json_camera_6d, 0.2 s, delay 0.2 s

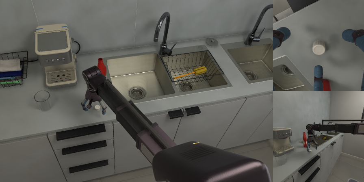R -222 85 1337, -6 65 76, -77 -51 38, 92, tips 0 -59 147, 45 26 147, -45 26 147. Camera 1140, 5 -65 -76
{"arm": {"position": [-0.222, 0.085, 1.337], "rotation": [-0.630, 0.565, -0.533, -0.775, -0.506, 0.380], "gripper": 0.092, "thumb": [0.000, -0.059, 0.147], "index": [0.045, 0.026, 0.147], "middle": [-0.045, 0.026, 0.147]}}

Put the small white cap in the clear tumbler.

{"arm": {"position": [-0.217, 0.065, 1.354], "rotation": [-0.802, 0.428, -0.415, -0.595, -0.633, 0.496], "gripper": 0.072, "thumb": [0.000, -0.045, 0.147], "index": [0.038, 0.022, 0.147], "middle": [-0.038, 0.021, 0.147]}}
